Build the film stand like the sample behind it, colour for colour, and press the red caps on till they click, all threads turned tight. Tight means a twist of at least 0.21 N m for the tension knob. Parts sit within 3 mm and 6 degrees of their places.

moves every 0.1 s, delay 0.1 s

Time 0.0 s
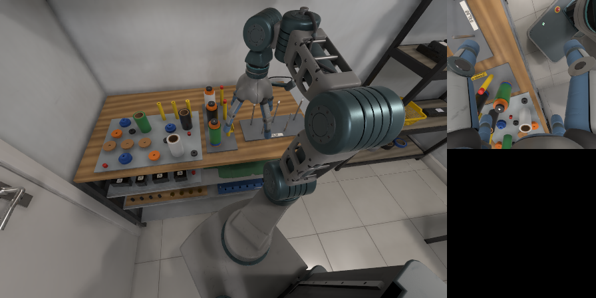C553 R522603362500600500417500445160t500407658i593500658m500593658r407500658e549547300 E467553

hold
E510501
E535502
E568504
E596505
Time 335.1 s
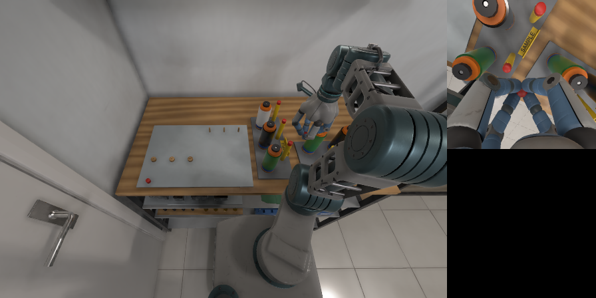C555 R578622355499600500597501476011t500487656i513500657m500517657r484500656e560547286 E502555

R556505498
R556506498500502499500
R556506497
R556505497500502499500t500516491i474501483m499471482r527501483
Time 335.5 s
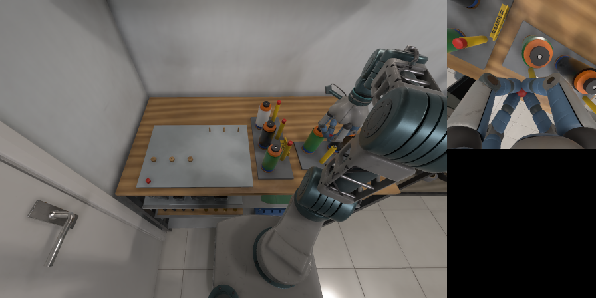C555 R602625354499600500596501474011t500487656i513500657m500517657r484500656e568546292 E502555

R556505498
R553507498501502499500
R548508498e531506510
R540508498i474501483m499471481r527501483
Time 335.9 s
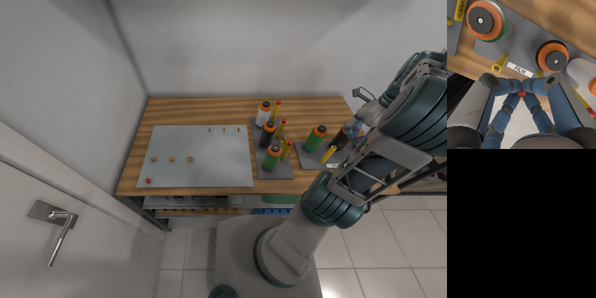C555 R625627353499600500596500471011t500487656i513500657m500517657r484500656e580547299 E502555

R530509499500501500500i474501483m499471481r527501483
R518507500i474501482m499471481r527501482
R508503500i474501482m499471481r527501482
Ri474501483m499471481r527501483
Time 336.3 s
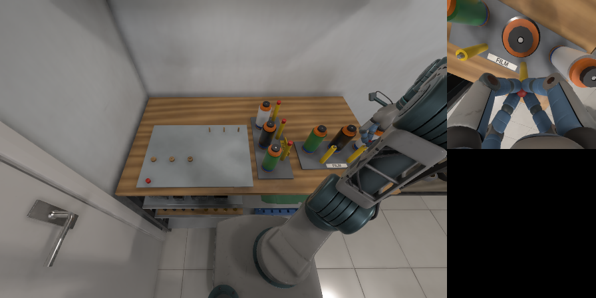C555 R638631353499600500595501470011t500487656i513500657m500517657r484500656e590549303 E502555

R499500500500500499500i474501483m499471481r527501483
Ri474501483m499471481r527501482
Ri474501483m499471481r527501482
Ri474501483m499471481r527501482
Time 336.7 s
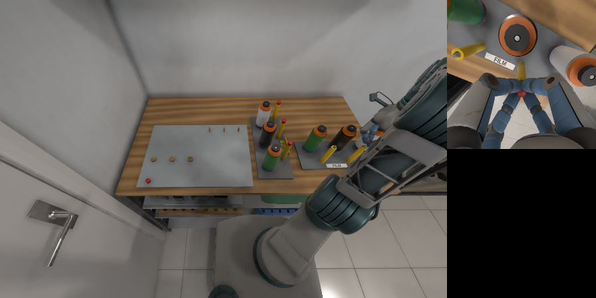C555 R639631353500600500595500470011t500487656i513500657m500517657r484500656e590549303 E502555

R499502500i474502483m499471481r527502482
R499505501i474502482m499471480r527502482
R500510501t500515491i474502482m499471480r527502482
R500513500i474502483m499471481r527502482
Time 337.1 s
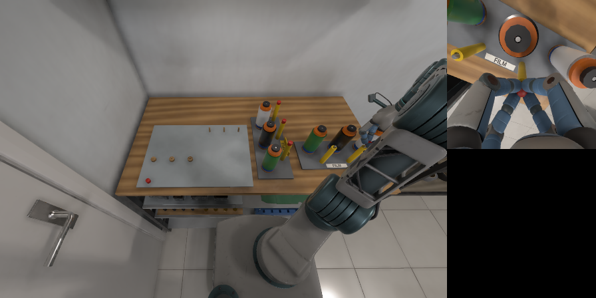C555 R639632353500600500595500470011t500487656i513500657m500517657r484500656e590549303 E502555

R500509499i474502483m499471481r527502482
R500503500i474502483m499471481r527502482
Ri474502483m499471481r527502482
Ri474502483m499471481r527502482
Ri474502483m499471481r527502482
R500503500i474502483m499471481r527502482
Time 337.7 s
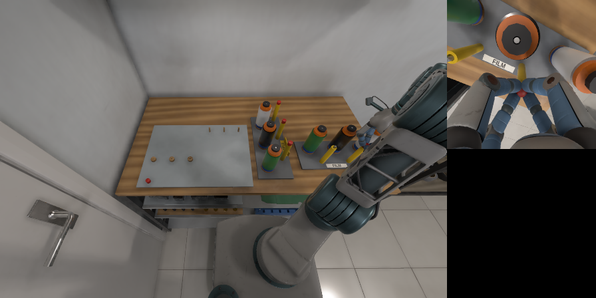C555 R639635353500600500595500470011t500487656i513500657m500517657r484500656e590550304 E502555

R500507500i474502483m499471481r527502482
R500510500i474502483m499471481r527502482
R500514500i474502483m499471481r527502483
R500515500t500517490i473500482m500473483
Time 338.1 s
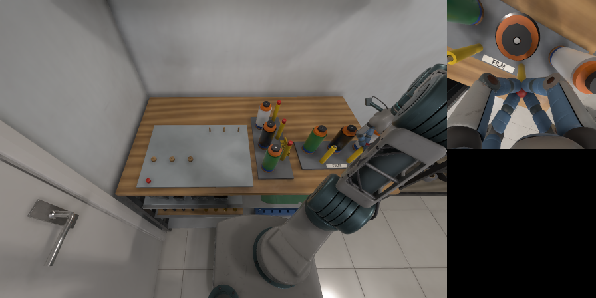C555 R639636353501600500595499470011t500487656i513500656m500517657r484500656e591550304 E502555

hold
R500510500
R500504500
R500501500
